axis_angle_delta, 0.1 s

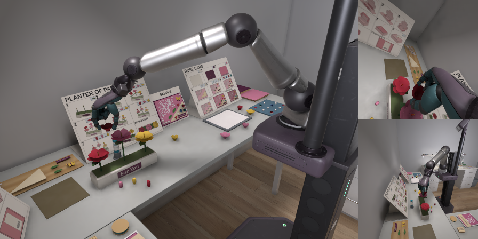R 494 555 227, 2 2 -100, 65 76 3, 23, tips 15 20 124, 15 72 125, 6 44 71, -10 40 63, -22 39 58. Base. Camera -281 906 645, 67 -60 -44, -68 -74 -2

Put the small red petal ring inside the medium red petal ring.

position: -0.3 4.8 -2.9; rotation: 0.17 -0.22 -0.96 1.4; gripper: 0.8; thumb: 0.0 0.4 0.0; index: 0.0 -0.3 0.0; middle: 0.0 0.0 0.1; ring: 0.0 0.0 0.1; little: 0.0 0.0 0.0
base: 0.0 0.0 0.0
